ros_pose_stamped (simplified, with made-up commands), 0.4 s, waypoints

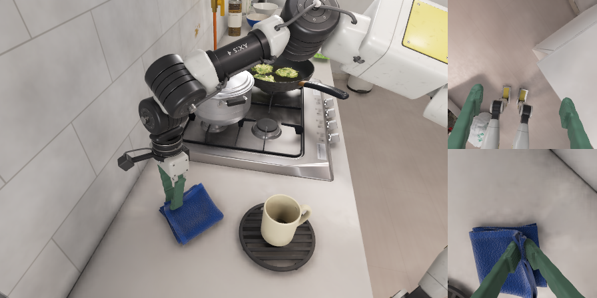R 670 -594 903, 9 10 -99, 10 -99 -9, 5. L 512 -18 1035, 0 0 -100, 0 -100 0, 124. Camera 791 -181 1456, -40 -62 -67, -84 55 0
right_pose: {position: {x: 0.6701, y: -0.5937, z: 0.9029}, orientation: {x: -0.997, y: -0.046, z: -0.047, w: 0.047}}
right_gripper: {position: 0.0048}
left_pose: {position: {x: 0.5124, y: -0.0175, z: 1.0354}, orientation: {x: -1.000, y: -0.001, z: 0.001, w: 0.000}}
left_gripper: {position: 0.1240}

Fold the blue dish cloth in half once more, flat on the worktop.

right_pose: {position: {x: 0.6700, y: -0.5940, z: 0.9028}, orientation: {x: -0.997, y: -0.046, z: -0.045, w: 0.050}}
right_gripper: {position: 0.0299}
left_pose: {position: {x: 0.5123, y: -0.0175, z: 1.0353}, orientation: {x: -1.000, y: 0.000, z: 0.001, w: 0.000}}
